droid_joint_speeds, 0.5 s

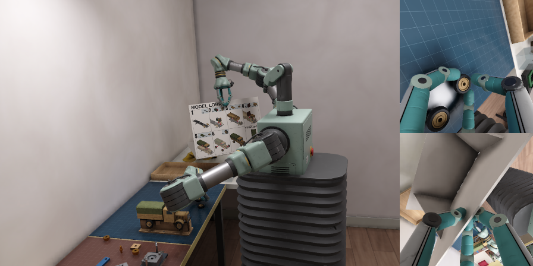R joints 142 48 -131 61 -115 154 -7, 446 -437 394, -17 20 -97, -63 73 26, 0, tips 0 -8 146, 5 5 146, -5 5 146. L joints 67 44 -91 124 -141 48 7, 435 21 26, 26 -66 -70, 26 -66 71, 25, tips 0 16 143, 22 -7 145, -22 -7 145. Torso joints 318. Base. Camera -261 1431 704, 41 -88 -23, -91 -41 -8

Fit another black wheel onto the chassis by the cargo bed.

[-0.01, 0.01, 0.02, 0.02, 0.00, -0.01, 0.02, 0.81, 0.000, 0.000, 0.000, 0.000, 0.000, 0.000, 0.000, 0.000, 0.000, 0.82, -0.28, -0.42, -0.25, 0.56, 0.93, -0.59, 0.93, 0.000, 0.000, 0.000, 0.000, 0.000, 0.000, 0.000, 0.000, 0.000, 0.005, 0.000, 0.000, 0.000]
